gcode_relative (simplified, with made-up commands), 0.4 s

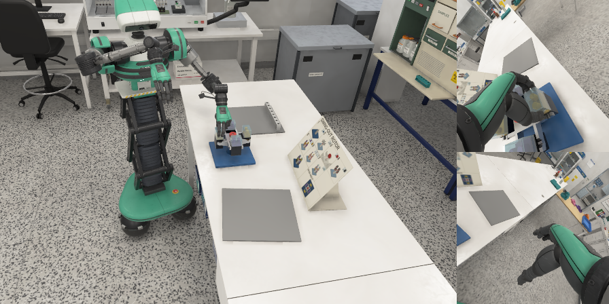R 558 -43 453, 0 0 -100, 100 0 0, 96, tips 15 -12 123, 21 106 124, 4 106 125, -13 107 122, -28 104 102. L 541 241 164, -1 -3 -100, -97 26 0, 48, tips 16 -13 124, 24 -76 125, 6 -76 125, -11 -43 56, -22 -42 51. Base. Camera 1930 -483 1245, -69 39 -61, 46 89 5

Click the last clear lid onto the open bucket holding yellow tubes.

T2 G91 G1 X0.1 Y-0.2 Z0.8 A0.0 B0.0 C0.0 S32.7
